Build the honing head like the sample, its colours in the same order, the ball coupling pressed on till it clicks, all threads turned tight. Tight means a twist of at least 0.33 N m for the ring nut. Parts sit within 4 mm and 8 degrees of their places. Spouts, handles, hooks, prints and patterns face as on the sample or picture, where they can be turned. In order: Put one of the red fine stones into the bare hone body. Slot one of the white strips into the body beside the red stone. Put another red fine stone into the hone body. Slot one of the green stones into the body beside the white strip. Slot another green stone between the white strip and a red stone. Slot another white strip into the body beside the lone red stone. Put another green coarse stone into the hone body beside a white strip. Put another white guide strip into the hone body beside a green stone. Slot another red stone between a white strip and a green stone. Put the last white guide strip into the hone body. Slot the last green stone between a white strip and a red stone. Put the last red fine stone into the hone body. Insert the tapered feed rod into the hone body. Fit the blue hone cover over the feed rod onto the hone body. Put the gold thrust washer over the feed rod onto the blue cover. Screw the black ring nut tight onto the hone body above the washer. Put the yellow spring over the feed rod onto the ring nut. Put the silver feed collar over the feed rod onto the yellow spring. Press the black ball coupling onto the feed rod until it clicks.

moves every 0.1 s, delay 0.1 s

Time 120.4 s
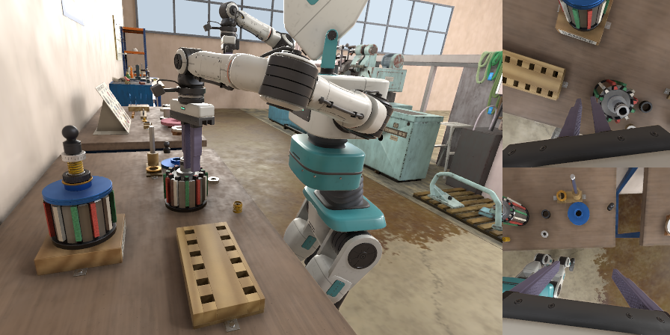C520 R474522565500600500484500599128e533480604 L464570431500600500428500570022e516508377

hold
B500500503
B498500510
B496500520
L501500499 B494500531
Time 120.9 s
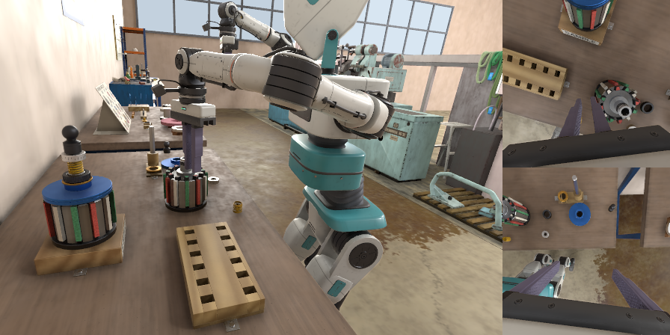C520 R472522563500600500482500598128e532480604 L466570429500600500427500568022e518508377

R500500499 B493500541
L501500499 B491500549
B490499557
R500499499 B489499564
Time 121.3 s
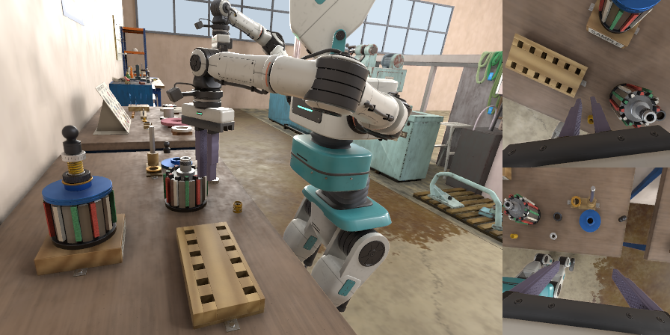C520 R467522549500600500469500595128e521480598 L478570415500600500418500558022e535508371

B488499570
L500500499 B487499574
B486499576
B486499577
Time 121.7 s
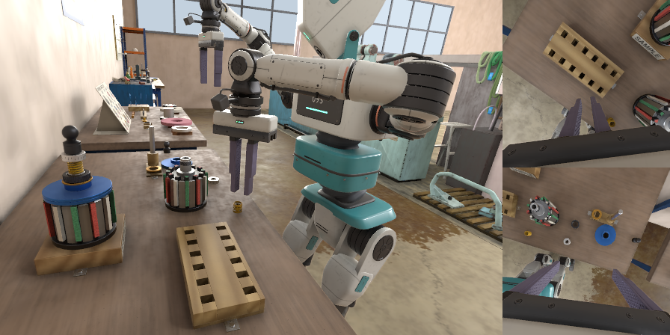C520 R461522525500600500449500586128e504480585 L502570397500600500408500538022e566508367

B486499577
B487499575
B487499572
B488499567
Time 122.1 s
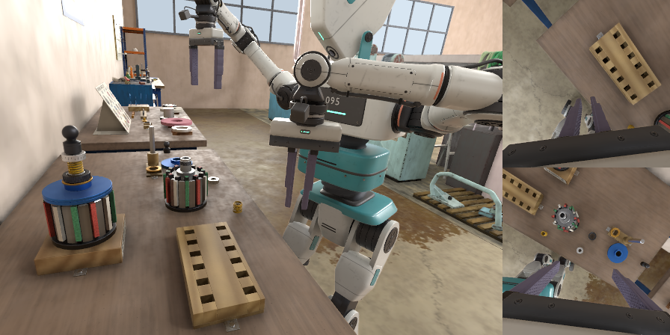C520 R462522499500600500430500571128e489480567 L531570384500600500401500516022e601508370

B489500561
B491500554
B492500545
B494500536
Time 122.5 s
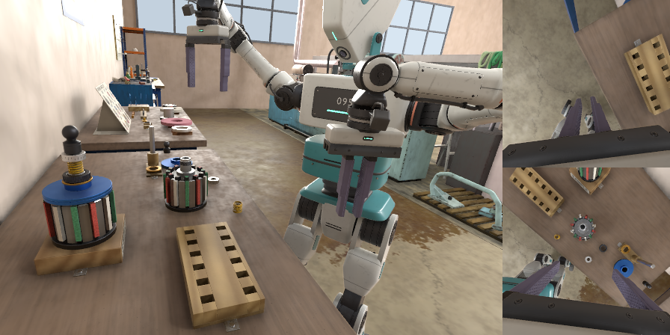C520 R466522480500600500418500557128e481480551 L556570379500600500400500498022e628508378

L499500501 B495500526
R500500501 B497500516
R499500502 L498500500
hold
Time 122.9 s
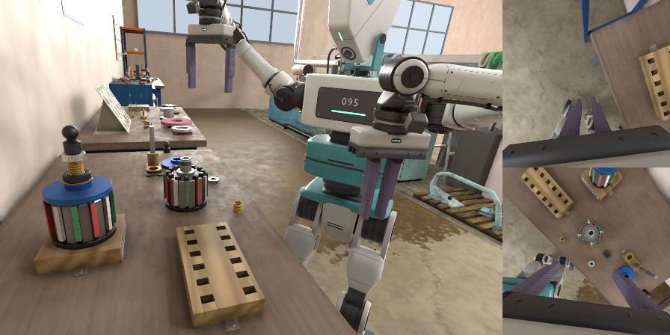C520 R469522473500600500414500552128e478480543 L565570379500600500400500491022e639508383

hold
hold
R501500500
hold
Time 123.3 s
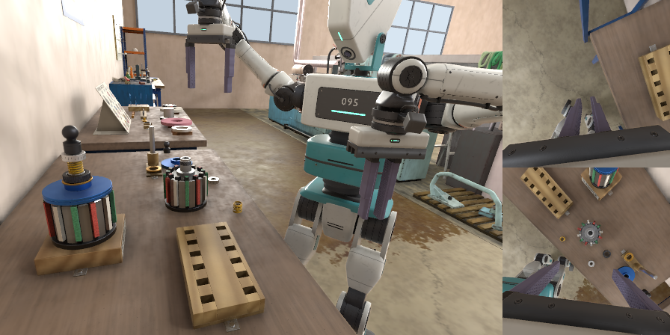C520 R469522473500600500414500552128e478480543 L564570379500600500400500491022e639508383

hold
R499500501500500500460
R496503504500502500460
R490506508500506500460
R480511516500511500500
